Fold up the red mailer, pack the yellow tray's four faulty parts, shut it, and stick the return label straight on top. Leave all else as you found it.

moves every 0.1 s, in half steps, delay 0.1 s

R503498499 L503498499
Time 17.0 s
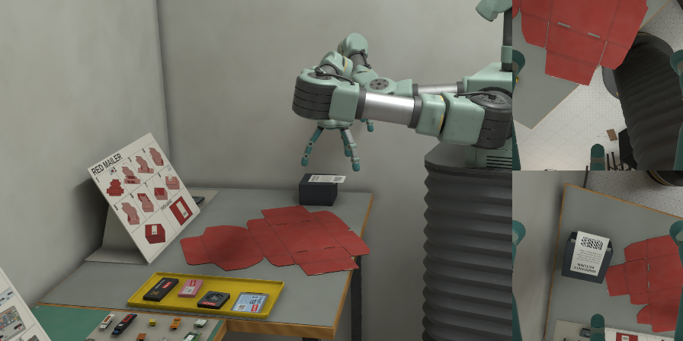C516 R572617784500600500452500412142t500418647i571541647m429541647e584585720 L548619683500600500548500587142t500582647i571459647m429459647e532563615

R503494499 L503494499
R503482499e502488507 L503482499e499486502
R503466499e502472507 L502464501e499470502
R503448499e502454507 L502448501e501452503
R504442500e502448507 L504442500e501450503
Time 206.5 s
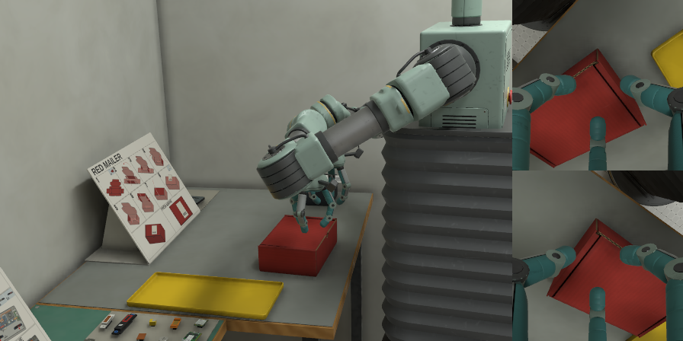C516 R545649694500600499477499403051t500467647i529516646m471517647e589607744 L527648645500600499457499410050t500534646i528484647m471483647e512595575

B483551482
B481555481
R499496497 B482553481
B484546483
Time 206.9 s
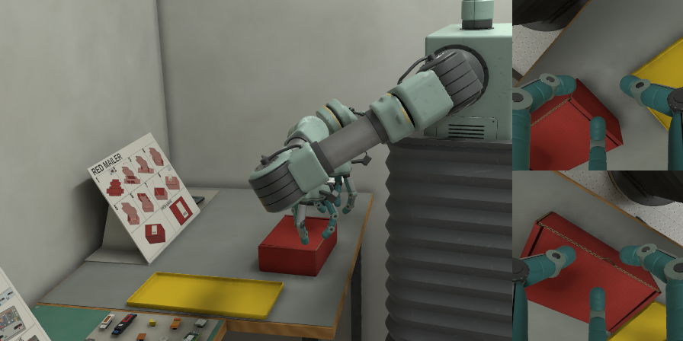C516 R546648671500600500472500404051t500467647i529516646m471517647e593607721 L526648623500600500453500412050t500534646i528484647m471483647e508595557

B488535487
B493521492
B498508497
hold
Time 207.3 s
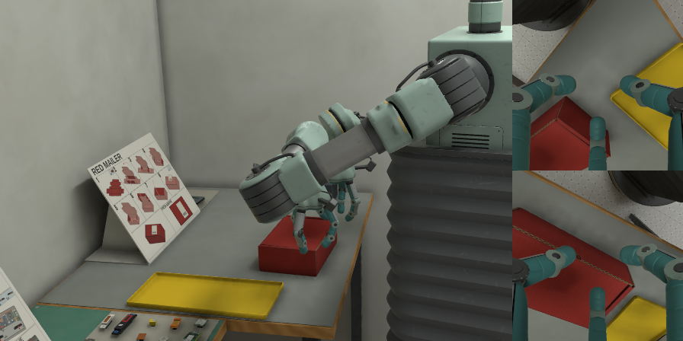C516 R546648663500600500469500405051t500467647i529516646m471517647e596607711 L525648616500600500450500413050t500534646i528484647m471483647e505595551

hold
hold
hold
hold
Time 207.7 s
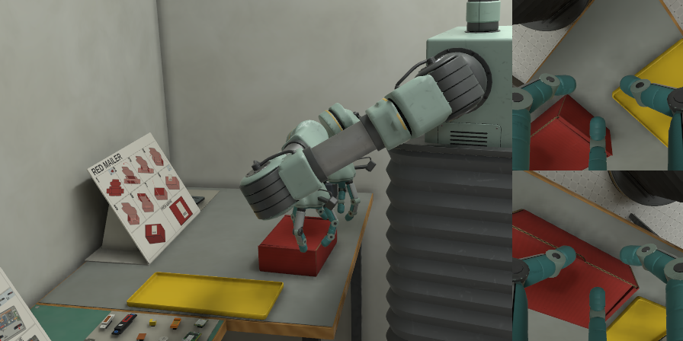C516 R547648664500600499470499405051t500467647i529516646m471517647e595607712 L526648617500600499450500413050t500534646i528484647m471483647e505595550

hold
hold
hold
hold
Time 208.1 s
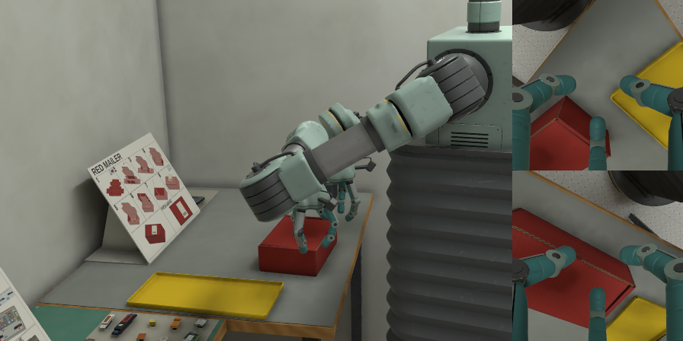C516 R546648664500600500470500405051t500467647i529516646m471517647e595607711 L525648616500600500450500413050t500534646i528484647m471483647e505595550

hold
R510496534507498509500 L490498520505490498500t500499500i498501500m502501500
R519496572513494516500 L476498540511478494500t500495500i495503500m504502500
R527498603519492522500e594516534 L464498559514470491500m504502500
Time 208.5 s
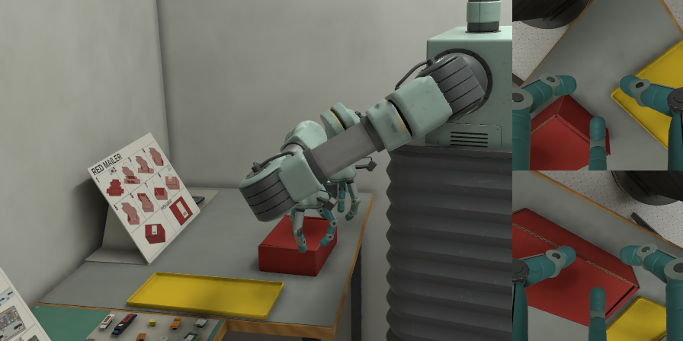C516 R548648669495600503471502404051t500467647i529516646m471517647e600607714 L523648620502600503455503411047t500532646i527485647m473484647e505595551

R529498612520492525500e609524527 L461496568517466489500t500495500i495503500m504502500
R532498617521492528500e619526518 L459496572518464488500t500495500i496502500m504502500
R530498621521492528500e625518516 L458498570520464488500t500495500m504502500
R530498621521492528500e627506515 L456498569520464488500t500492497i489506495m511506496
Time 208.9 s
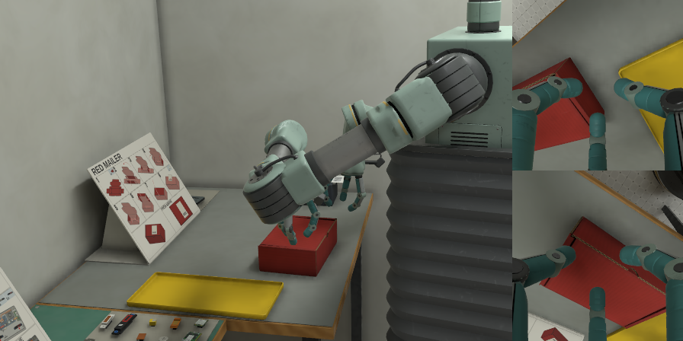C516 R552648691478597515475509404051t500467647i529516646m471517647e622611719 L516648633508599514477516404035t500525646i522488647m477487647e507598555

R530498621523492528500e627492515 L459498568519464490500t500499500i499500500m502501500
R531498619523492528500 L460498564517466489500
R530498621523490528500 L468498556516470491500
R530498621523490528500 L480498535510480495500i502499501
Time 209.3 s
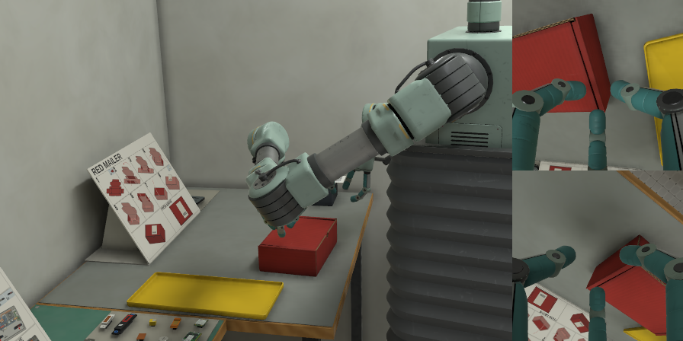C516 R557648715461588526477518404051t500467647i529516646m471516647e646607723 L508648646511596527500527404031t500524646i520488646m480488646e509601561

R528496622523490528500 L490498513
R528496620523490528500 L497496501502498501500
R529496619523490528500
R529498619523490528500
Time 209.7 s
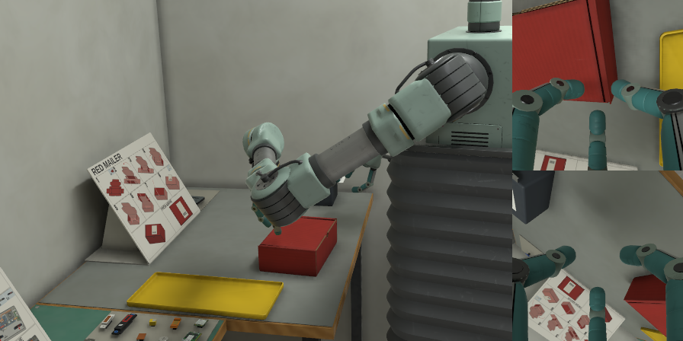C516 R562648738445576535479528406051t500467647i529516646m471516647e664593726 L507648648510595529504529404032t500524646i520488647m479488646e509602561

R527498618523492528500 L501498496
R526498620523492528500e542478493
R526498620521492529500e529500486
R528498620521492529500
